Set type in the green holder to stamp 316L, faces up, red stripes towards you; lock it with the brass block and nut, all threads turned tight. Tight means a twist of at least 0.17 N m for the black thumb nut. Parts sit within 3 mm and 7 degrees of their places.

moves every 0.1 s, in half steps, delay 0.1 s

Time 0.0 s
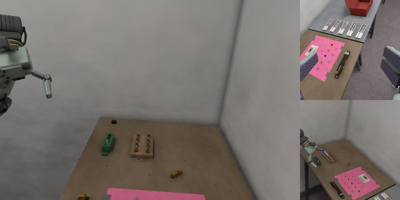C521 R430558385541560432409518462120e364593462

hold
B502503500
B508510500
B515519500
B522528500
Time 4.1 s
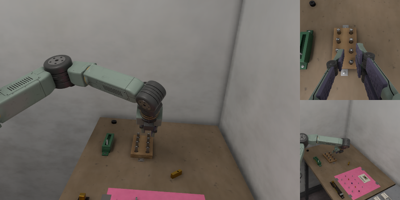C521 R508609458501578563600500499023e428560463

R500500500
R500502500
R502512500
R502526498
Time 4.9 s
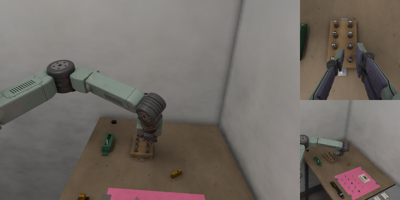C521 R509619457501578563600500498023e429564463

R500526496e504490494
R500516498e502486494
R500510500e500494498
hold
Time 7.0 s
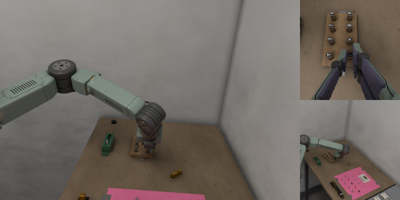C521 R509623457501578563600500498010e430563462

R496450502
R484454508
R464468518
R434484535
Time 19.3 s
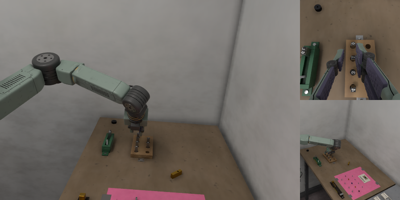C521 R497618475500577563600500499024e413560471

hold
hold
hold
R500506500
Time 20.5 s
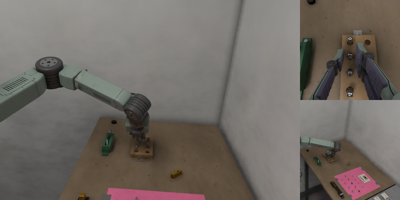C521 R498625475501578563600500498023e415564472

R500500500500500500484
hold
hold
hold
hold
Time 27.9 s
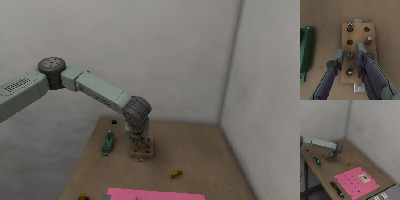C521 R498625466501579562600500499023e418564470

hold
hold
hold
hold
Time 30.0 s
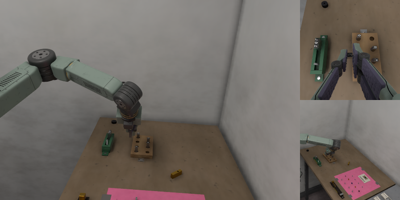C521 R488613468502578562600499498010e410557471

R400504519
R420510515e428504517
R448518509
R474526504
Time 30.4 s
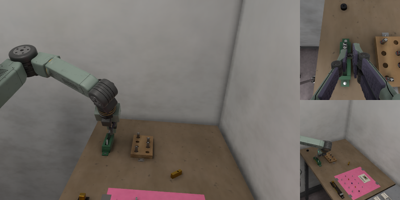C521 R469615471502578562600499498010e390557477

R492526502500500502500
R500516500
hold
hold
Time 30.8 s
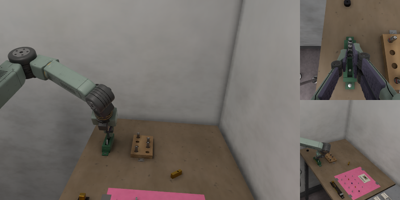C521 R468619471501578562600500498010e390558477

hold
R500502502
R500506502
R500510504
R500510502
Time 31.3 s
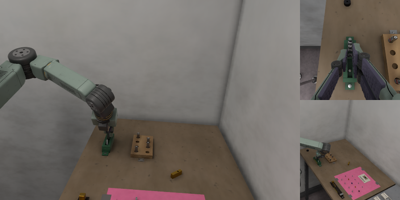C521 R468619472501578562600500498010e390558477

R500512502
R500510502
R500508504
R500504504
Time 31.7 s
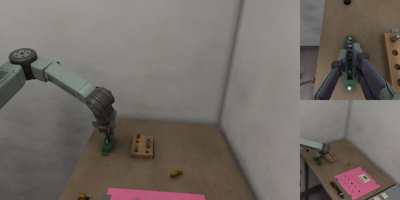C521 R468622472501578562600500498010e390559478

R500502502
hold
hold
R500500500502500500513
hold
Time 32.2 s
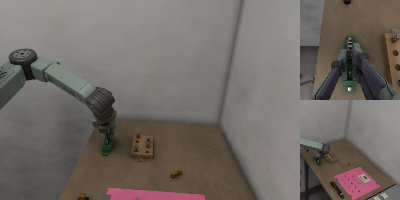C521 R468622473501578562600500498011e390559478

hold
hold
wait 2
R500496500
R500488500
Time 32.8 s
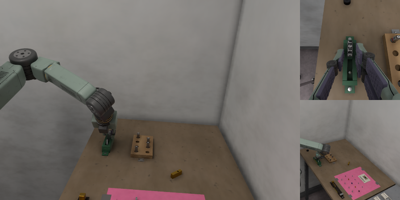C521 R468622473501578563600500498023e390559478

R504476498498508500500
R512464494496520500500
R526462486492540500500
R540470476490564502500
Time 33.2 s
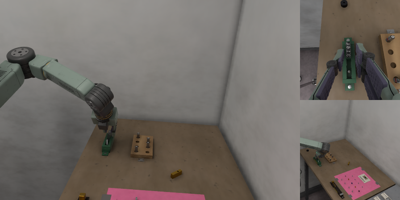C521 R470616472507579561599500489023e386557478

R550482469488580504500
R554492467486588506500
R556500465486590508500
R556502465488590510500
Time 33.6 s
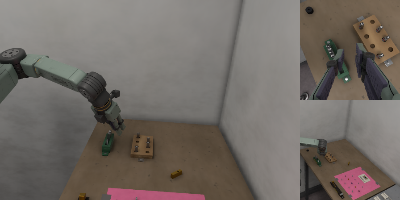C521 R479613466530584545583500444023e379561479

R554502465492590512500
R552500465494590512500
R550502465494590514500
R552502465496590514500
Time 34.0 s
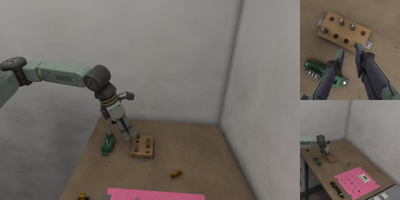C521 R489613459542589516534500406023e380569482

R552502465500590514500
R550500465504590514500e584530493
R550500465506592514500e594522485
R550502467508590514500
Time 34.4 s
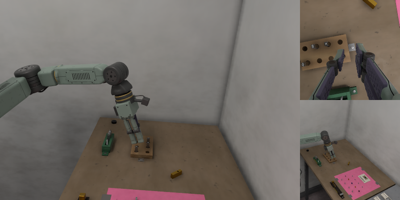C521 R500613452534593490472500404023e394576481

R548502469510588512500
R548500467510590510500
R550500467512590508500
R550500469514588506500
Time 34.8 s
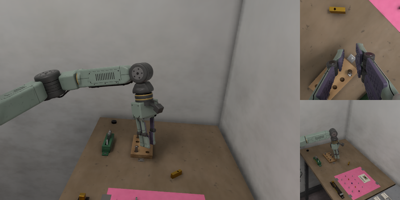C521 R511614445512597479415499447023e420576472

R548500469516588502500
R548500471516588500500
R550500471516588498500
R550500469516588496500
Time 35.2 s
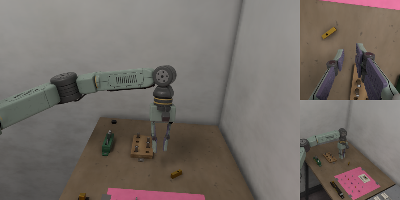C521 R520614439500599485400500499023e433574463

R550504469514588494500
R552510471514588492500
R544520476512576492500
R532530482508556494500
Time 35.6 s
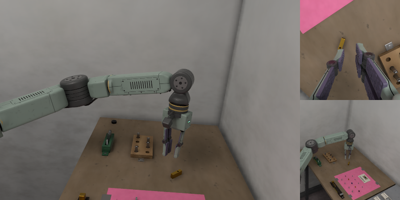C521 R530614433497600496418500558023e445573451

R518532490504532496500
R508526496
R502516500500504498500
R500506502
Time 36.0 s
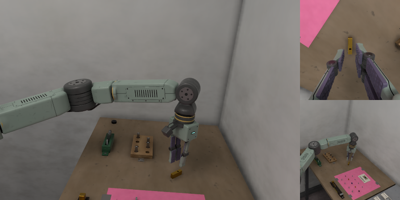C521 R535620430499600500437500578023e448575448

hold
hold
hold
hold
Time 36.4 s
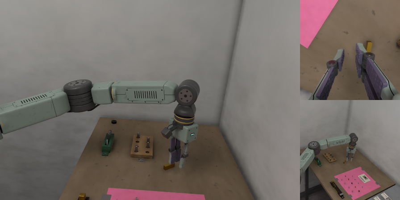C521 R535621430500600500438500578023e448575449

R486500524500506500500
R475500548500514500500
R467500562500518500500
R471500556500518500500
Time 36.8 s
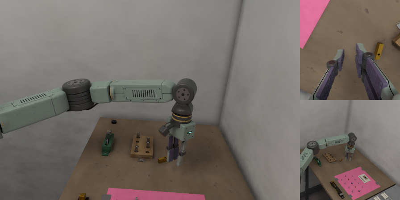C521 R532621435500600500441500581023e445575452

R482500534
R492500516
hold
hold
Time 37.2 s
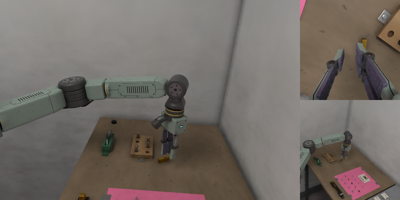C521 R528621443500600500448500585023e440576457

R494500514
R486500530
R480498538
R482498534
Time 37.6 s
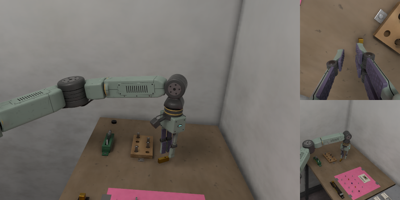C521 R527621446500600500447500585023e439576459

R488500522
hold
hold
R500500500
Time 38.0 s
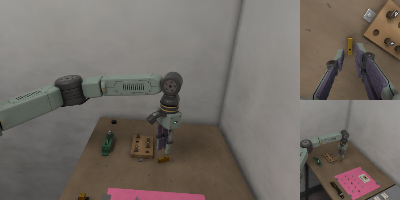C521 R524621451500600500448500585023e436576461

hold
R500510502500502500500
R500522500
R500534500500502500500
R500538500500502500500
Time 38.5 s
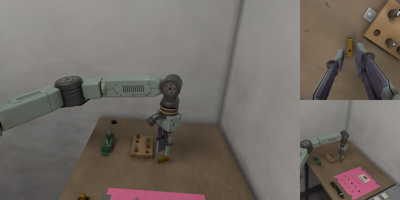C521 R524624451500600500448500586023e436577461

R500534500
R502522500500502500500
R500510500
hold
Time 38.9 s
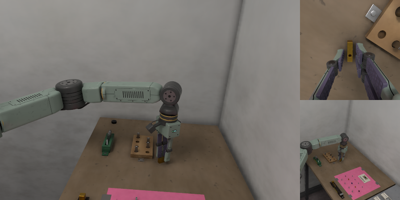C521 R525630451500600500450500586023e436580462

hold
R500500500500500500476
hold
hold
hold
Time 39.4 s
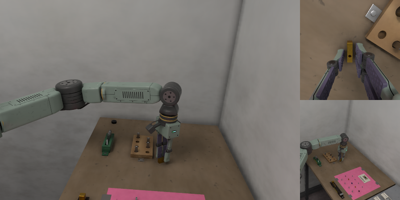C521 R524630451500600500450500586020e435580462

hold
hold
hold
hold
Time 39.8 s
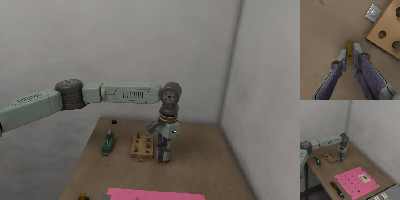C521 R524630451500600500450500586011e435580462

R500486500
R500470500
R500446500
R500432500500496500500
